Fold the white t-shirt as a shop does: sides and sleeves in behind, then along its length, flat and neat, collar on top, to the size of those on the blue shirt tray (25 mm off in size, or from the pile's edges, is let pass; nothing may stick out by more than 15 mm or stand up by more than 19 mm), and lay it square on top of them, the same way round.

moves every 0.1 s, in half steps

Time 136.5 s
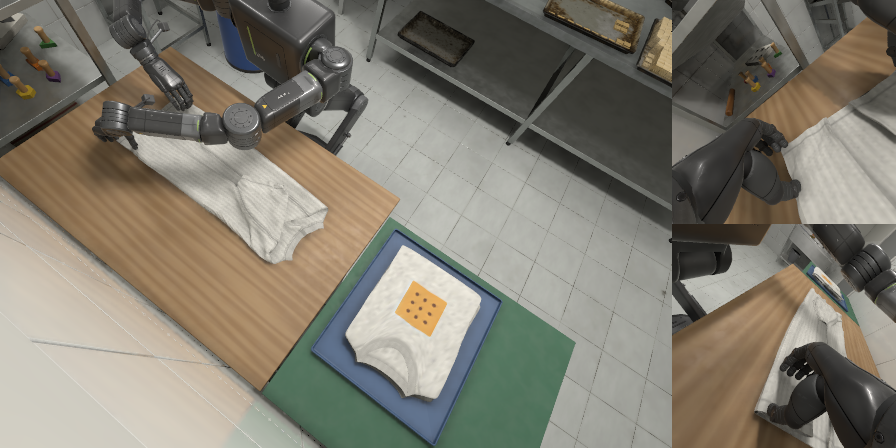C565 R398726459503600499581497442051t515514624i521580625m504580625r488581622l473583609e358683545 L365726413497600502581504442052t515487624i521420626m504420625r488419622l472417609e462681397

L504498499
R504498499 L506496499
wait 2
L504498499
hold
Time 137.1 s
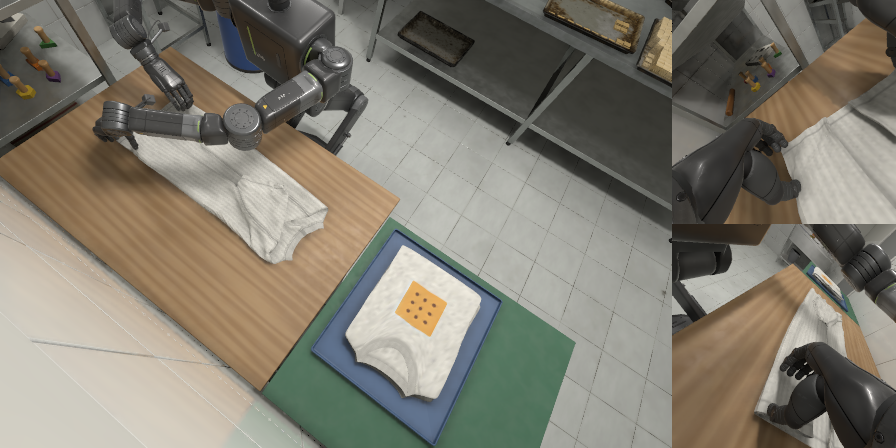C565 R398726458503600499581497442051t515514624i521580625m504580625r488581622l473583609e358683545 L366726413497600502581504442052t515487624i521420626m504420625r488419622l472417609e463681396

hold
R502498500
R502502500 L502502500
R502504500 L502504500
R502506500 L502506502
R502506500 L502504502
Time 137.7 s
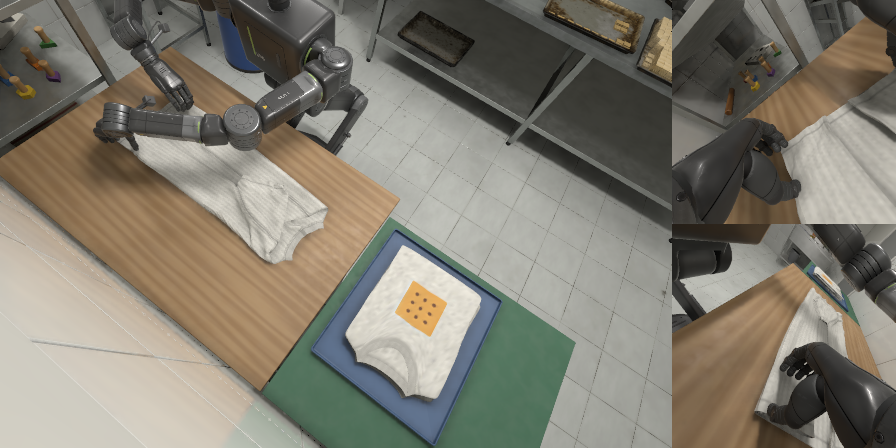C565 R398727458503600499581497442051t515514624i521580625m504580625r488581622l473583609e358683545 L366727412497600502581504442052t515487624i521420626m504420625r488419622l472417609e462682396

R504506501 L504506501
R504506501 L504506501
R504506501 L504506501
R502506500 L502504500
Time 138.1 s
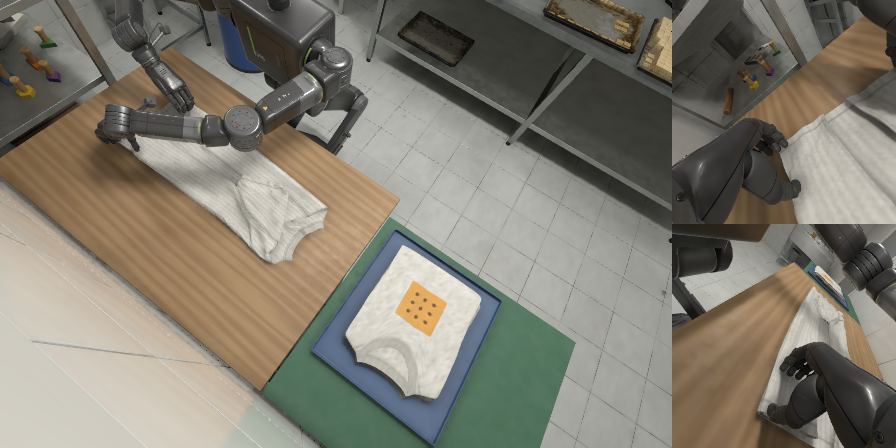C565 R398728458503600499581497442051t515514624i521580625m504580625r488581622l473583609e358684545 L366728413497600502581503442051t515487624i521420626m504420625r488419622l472417609e463683396

R502504500 L502504500
R502504500 L502506500
R502506500 L502506502
R502506500 L504506501
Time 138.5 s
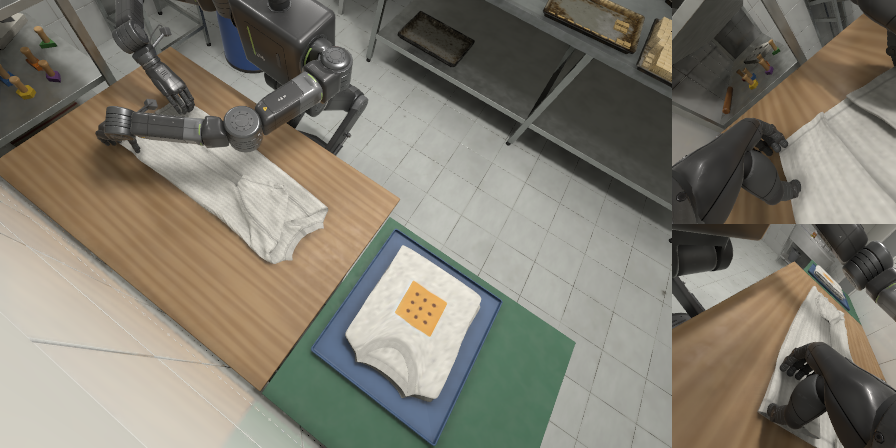C565 R398730458503600499581497442051t515514624i521580625m504580625r488581622l473583609e358684545 L366730412497600502581504442051t515487624i521420626m504420625r488419622l472417609e462684397

R502506502 L504504501
R502506502t500499500 L504504499
R502506502 L502506500
R502498500 L502496502
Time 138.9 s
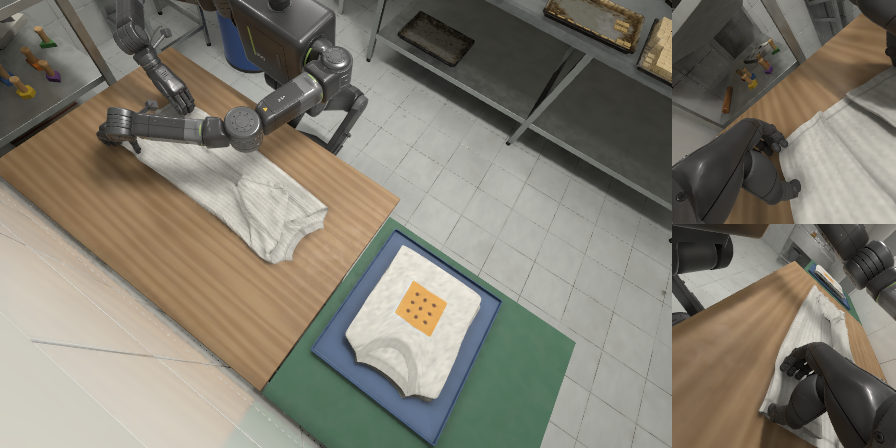C565 R398731458502600499581497442051t515514624i521580625m504580625r488581622l473583609e358684545 L366731412497600502581504442051t515486624i521420626m504420625r488419622l472417609e462684397

R502496500
hold
hold
hold
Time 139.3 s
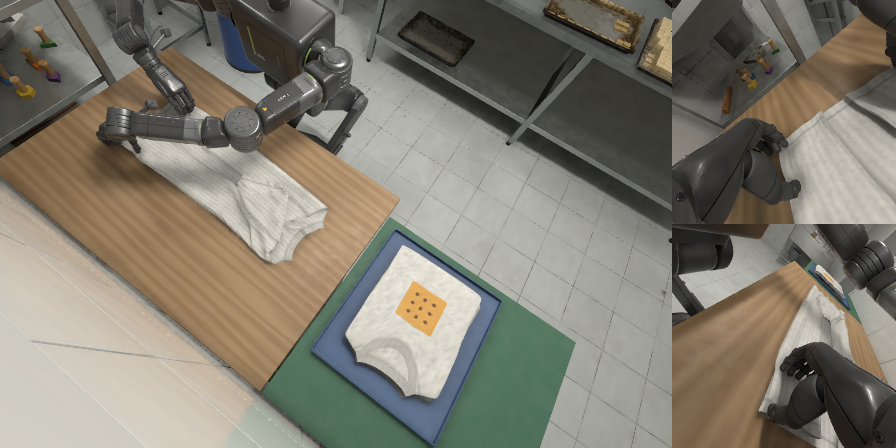C565 R398731458502600499581497442052t515514624i521580625m504580625r488581622l473583609e358684545 L366730413497600502581503442051t515487624i521420626m504420625r488419622l472417609e462684397

Rt501499501
L502500500
R502502502 L502502500
R502504502 L502506500
L502508502
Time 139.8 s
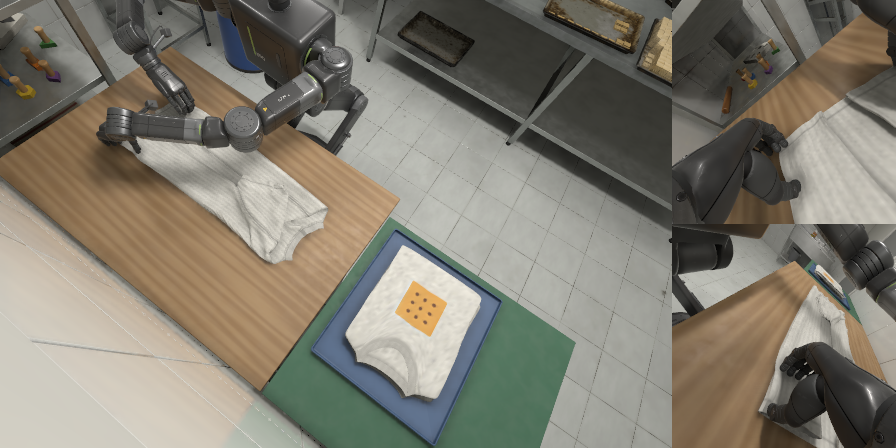C565 R398731458502600499581497442051t515514625i521580625m504580625r488581622l473583609e358684545 L366731412497600502581503442051t515487624i521420626m504420625r488419622l472417609e462685397

Rt501498500 L502508502
R502504500
Rt501498499
hold
Li501500499
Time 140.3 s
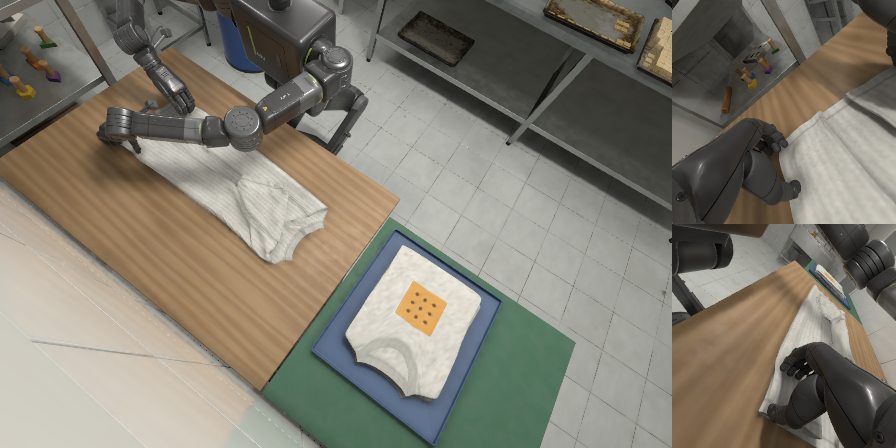C565 R398731458502600499581498442052t515513624i521580625m504580625r488581622l473583609e358685545 L366731413498600502581503442052t515487624i521420626m504420625r488419622l472417609e462685397

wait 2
Lm499499500
Rt501504501i500496500m500496500r500495500l500496500 L504508499t500495500i500504500m500504500r500504500l500504500
R504504499t500505501i500495500m500495500l500495500 L506506497i500505501r500505500
R508504497i500495500r500495500l500495500 L507506495m500505500r500505500l500504500
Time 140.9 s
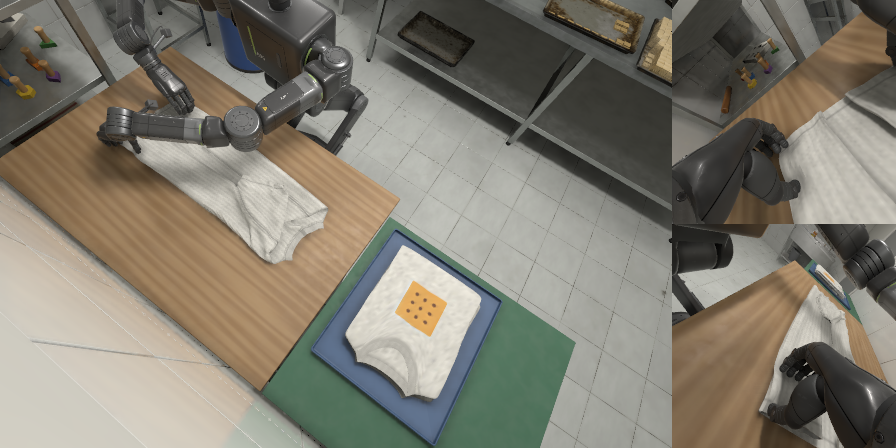C565 R398731458502600499581498442048t515514624i521577625m504577625r488578622l472580609e358685545 L366731413498600502581503442048t515486624i521423625m504423625r488422622l472420609e462685397

R509504496t500505500i500495500m500495500r500495500l500495500 L507508495t500495500i500504500m500505500r500505500l500504500
R509504496i500495500m500495500r500494500l500495500 L509508496i500505500m500505500r500505500l500504500
R508504497i500495500m500495500r500494500l500495500 L509508496t500496500i500505500m500505500r500505500l500505500
R509502496t501506500i500495500m500495500r500494500l500495500 L509508494t500496500i500505500m500505500r500505500l500505500
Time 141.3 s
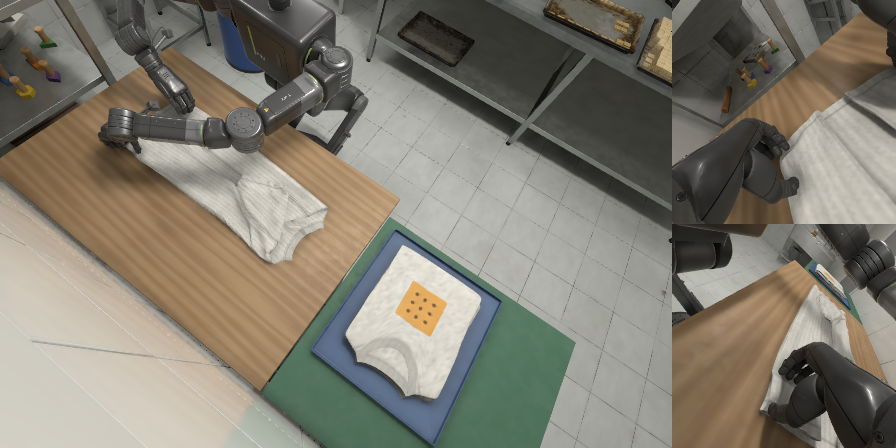C565 R399731458502600499581498442042t514515625i521572626m504572625r488571622l472574609e358685544 L367731412497600502581503442039t514482624i521427625m504429625r488428622l472425609e463685396

R509502496i500494500m500495500r500494500l500495500 L509508494t501496500i500505500m500505500r500505500l500505500
R509504496t501506500i500494500m500495500r500494500l500495500 L509508494t501496500i500505500m500505500r500505500l500505500
R509504494t501506500i500494500m500495500r500494500l500495500 L509508494t500497500i500505500m500505500r500505500l500505500
R509504496t500507500i500494500m500495500r500494500l500495500 L509508494t500497501i500506500m500505500r500505500l500505500
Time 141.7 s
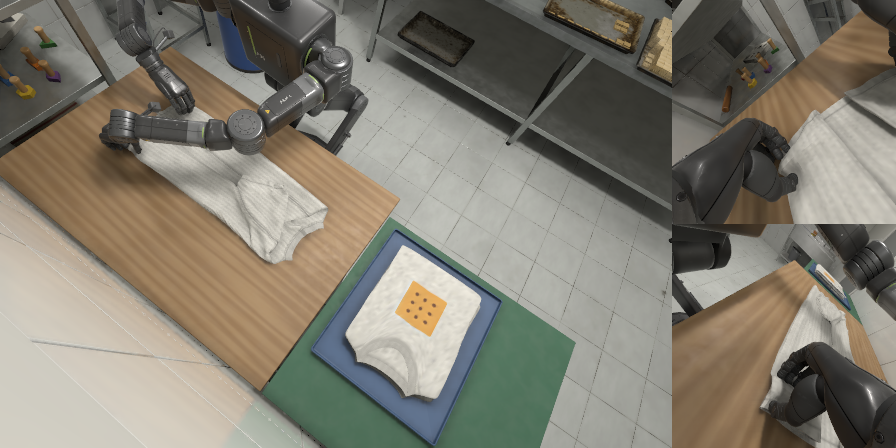C565 R400731457502600499581498442033t515518625i521566626m504566625r488564622l472567609e358685543 L368731411497600502581504442029t515477624i521432626m504435625r488434622l472432609e464685395

R509504496t500507500i500493500m500495500r500494500l500495500 L509508494t500497501i499506500m500505500r500505500l501506500
R508504497t500508500i500493500m500495500r500494500l500495500 L509508494t500497501i499506500m500505500r500505500l501506500
R508504497t501509499i500493499m500495500r500494500l500495500 L509508494t500496500i500507499m500505500r500505500l500506500
R508504497t501509499i500492499m500495500r500494499l500495500 L509510494t500495500i500507499m500505500r500505500l500505500
